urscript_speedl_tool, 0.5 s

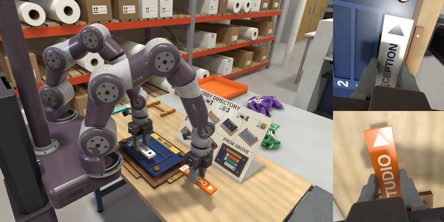R 129 612 632, 0 100 1, -77 0 -64, 37. L -98 603 809, 0 100 0, -76 0 -64, 37. Base. Camera 714, 1 47 88, 100 -2 0

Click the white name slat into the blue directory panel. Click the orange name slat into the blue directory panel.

speedl(in_tool([0.001, -0.003, 0.002, 0.00, 0.00, 0.00]), a=5) # right
rq_move(182) # right
speedl(in_tool([0.002, -0.003, 0.001, 0.00, 0.00, 0.00]), a=5) # left
rq_move(182) # left
set_base([0.001, 0.002, 0.000])
